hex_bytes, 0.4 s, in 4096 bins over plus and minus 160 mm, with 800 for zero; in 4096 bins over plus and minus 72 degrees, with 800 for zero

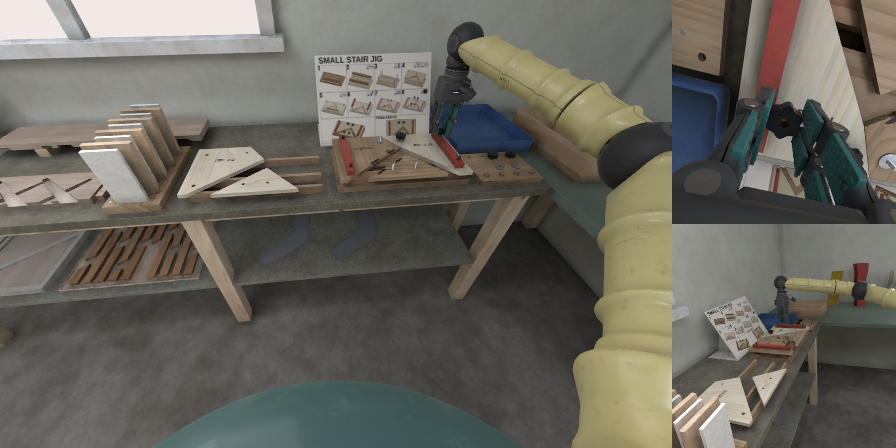R 336 387 824, 0 100 0, -100 0 -7, 30. Base. Head -2 45. Camera 494, 0 71 71, 100 0 0

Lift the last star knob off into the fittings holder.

90E3BE8358058078C7D2A800800800800800
